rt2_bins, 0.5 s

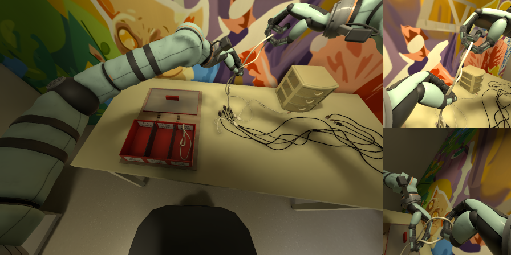R 575 -185 369, 17 60 -78, 65 53 55, 0, tips 13 36 90, 16 41 91, 5 38 53. L 573 -142 274, -20 -70 -69, -94 34 -7, 0, tips 18 -35 104, 18 -45 105, 3 -43 102. Base. Head 2 44. Camera 188 1 532, 55 2 -84, 3 -100 -1

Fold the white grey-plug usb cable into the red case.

0 128 128 43 133 134 127 255 128 128 128 128 128 128 128 128 128 131 162 133 168 106 125 255 128 128 128 128 128 128 128 128 128 128 128 128 128 128
